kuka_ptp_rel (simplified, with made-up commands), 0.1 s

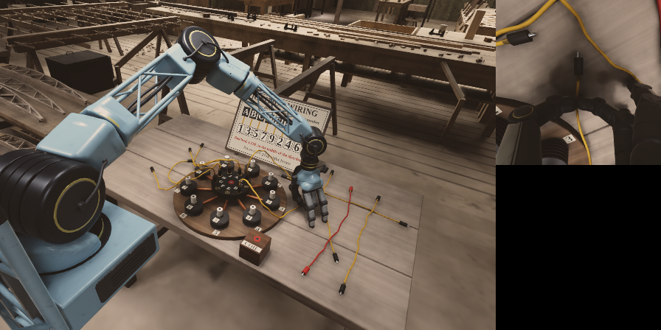R joints -9 72 -50 88 62 52 62, 736 -293 873, -3 -5 -100, -54 -84 6, 0, tips 0 -14 158, 30 95 176, 0 7 161, -30 94 176. Torso joints 644. Base. Camera -123 -454 1621, 75 35 -56, 46 -88 6

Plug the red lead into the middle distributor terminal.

PTP_REL {A1 0.10, A2 0.15, A3 0.05, A4 -0.22, A5 -0.01, A6 0.02, A7 0.08}
